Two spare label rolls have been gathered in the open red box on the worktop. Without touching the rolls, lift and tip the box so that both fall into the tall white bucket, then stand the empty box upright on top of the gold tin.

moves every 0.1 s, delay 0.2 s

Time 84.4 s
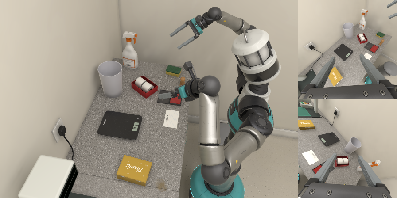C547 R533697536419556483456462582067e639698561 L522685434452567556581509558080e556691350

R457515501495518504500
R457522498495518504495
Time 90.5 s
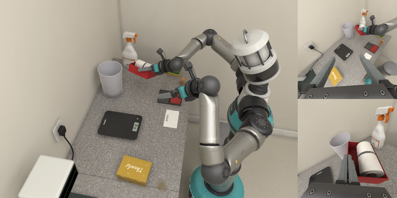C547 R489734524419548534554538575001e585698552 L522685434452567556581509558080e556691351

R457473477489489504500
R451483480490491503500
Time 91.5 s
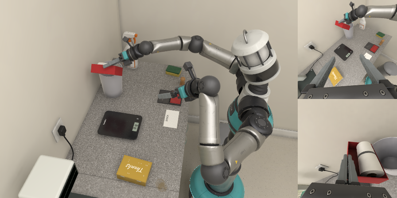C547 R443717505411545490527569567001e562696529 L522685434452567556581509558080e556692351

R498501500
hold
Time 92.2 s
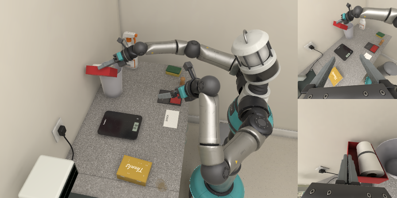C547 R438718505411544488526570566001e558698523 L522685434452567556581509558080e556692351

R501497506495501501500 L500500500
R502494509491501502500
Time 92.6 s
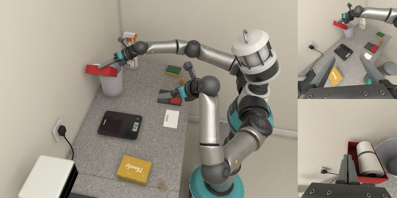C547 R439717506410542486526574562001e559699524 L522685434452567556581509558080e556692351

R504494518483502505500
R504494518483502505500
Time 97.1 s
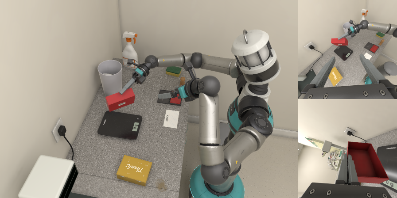C547 R470727466439524424489592538001e569725534 L522685434452567556581509558080e556692351

R515514462512488508500
R515514463512489508500
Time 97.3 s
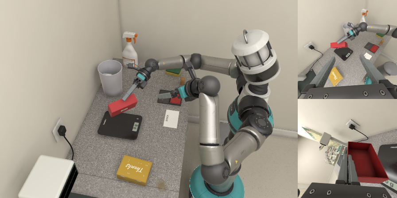C547 R473729458445528421481587544001e567725533 L522685434452567556581509558080e556692351

R515515463512489509500
R514515464512489510500
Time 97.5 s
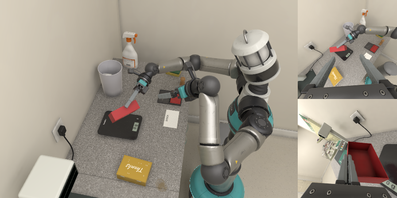C547 R476732449450532419471582550001e566726530 L522685434452567556581509558080e556692351

R514516465511489510500
R514516465510488510500
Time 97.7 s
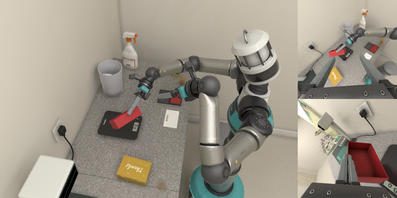C547 R480736441454535419461574554001e564726527 L522685434452567556581509558080e556692351

R514517466510488511500
R513517468510489512500
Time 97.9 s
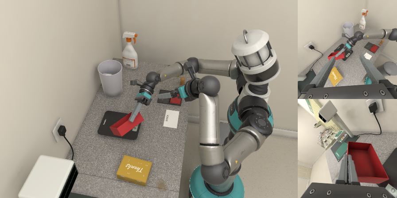C547 R483739434458539418451566556001e562726524 L522685434452567556581509558080e556692351

R512517469509489512500
R512517470508489512500
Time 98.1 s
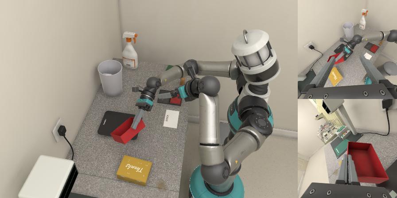C547 R486743426462541417440557556001e560727520 L522685434452567556581509558080e556692351

R511518471508489512500
R511517472508489513500
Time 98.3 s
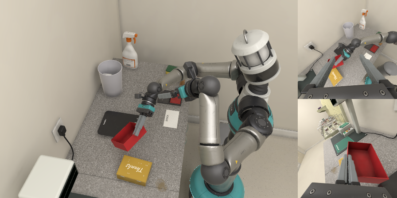C547 R489746419465543417431548554001e559728517 L522685434452567556581509558080e556692351

R511517474507489513500
R509517476507489513500
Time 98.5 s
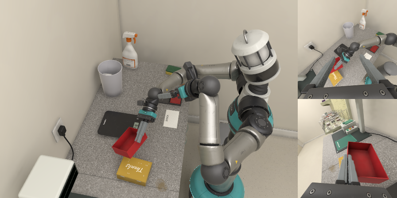C547 R491749415467545417424540552001e558729513 L522685434452567556581509558080e556692351

R509517477506489514500
R508516479506489514500
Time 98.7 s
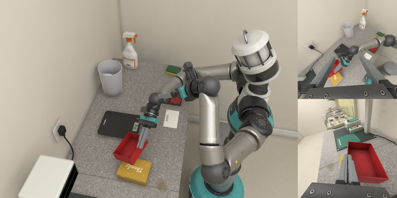C547 R494754408470546417415527546001e557730509 L522685434452567556581509558080e556692351

R507515483505490513500
R506513486503492511500
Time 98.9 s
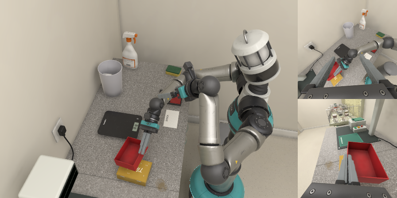C547 R496758403472547416409516539001e557732505 L522685433452567556581509558080e556692351

R504510491502494508500
R502505495502496505500
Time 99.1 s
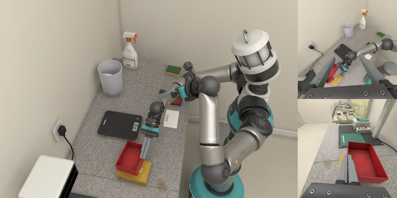C547 R497761399473547416406506533001e557733502 L522685434452567556581509558080e556692351

hold
hold
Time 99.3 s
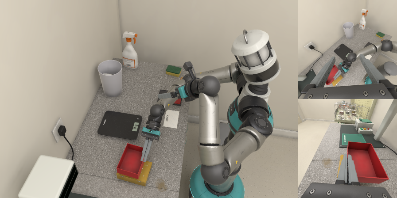C547 R498763397474547415404500529001e557735500 L522685434452567556581509558080e556692351

R500500500
hold
R500501500500500500508
R501503499
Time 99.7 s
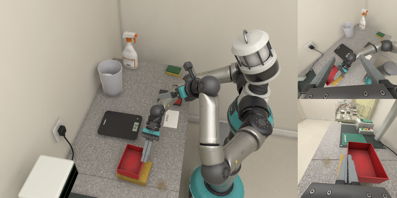C547 R498763397474547415404499529001e557735500 L522685434452567556581509558080e556692351

R502505499
R503509499499499500500
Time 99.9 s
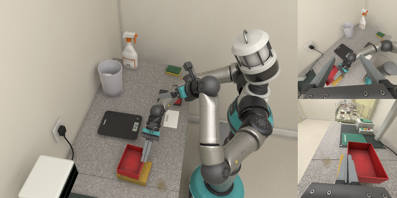C547 R498763397474547416404499529001e557735500 L522685434452567556581509558080e556692351

R503512499
R502513499499500499508
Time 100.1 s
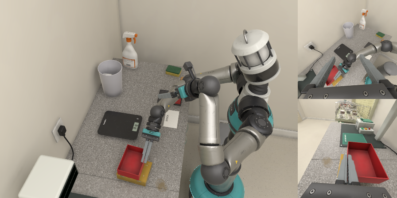C547 R498764397474547416404499529002e557735500 L522685434452567556581509558080e556692351

R501513500
R500511500500500500500
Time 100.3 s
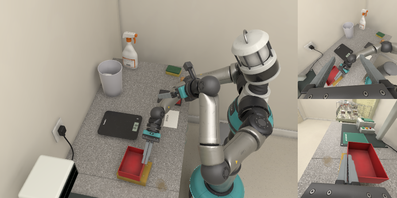C547 R499767397475546415404499528002e558737499 L522685434452567556581509558080e556692351

R500509500
R500508500
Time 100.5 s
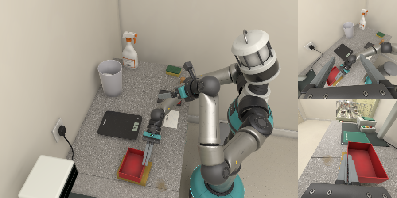C547 R499770397475546415404500528002e559739499 L522685433452567556581509558080e556692351

R500509501
R500511501
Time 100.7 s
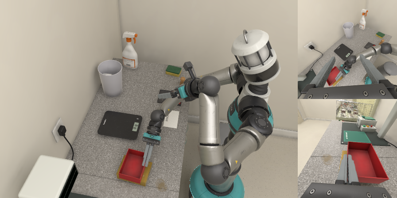C547 R499771396475546414404500528002e559740498 L522685434452567556581509558080e556692351

hold
R500508501
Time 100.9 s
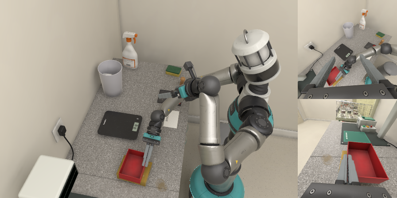C547 R499771396475545414404500528002e560740498 L522685434452567556581509558080e556692351

hold
R500507501
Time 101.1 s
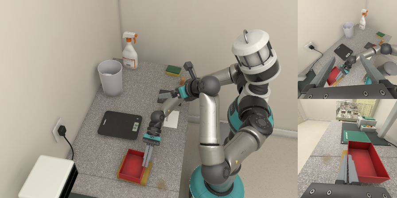C547 R499772396475545414404500528002e560741498 L522685434452567556581509558080e556692351

hold
R500506501501500499528
R500504500
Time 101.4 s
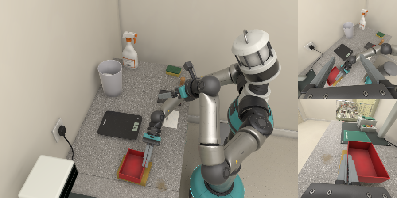C547 R499772396475545414404500528002e560741498 L522685434452567556581509558080e556692351

R501498499499500500500
R501492500499500501500
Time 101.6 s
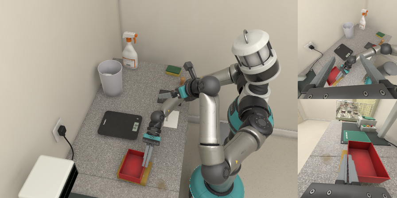C547 R499773397475546414404500528005e560741498 L522685434452567556581509558080e556692351

R501490503500500501516
R502485507
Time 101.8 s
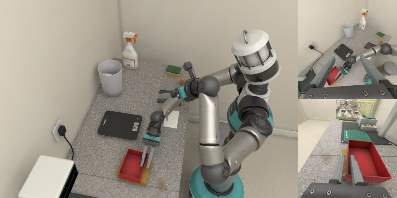C547 R499773396475545414404500528023e560741498 L522685433452567556581509558080e556692351

R503479512500500500528
R505473516
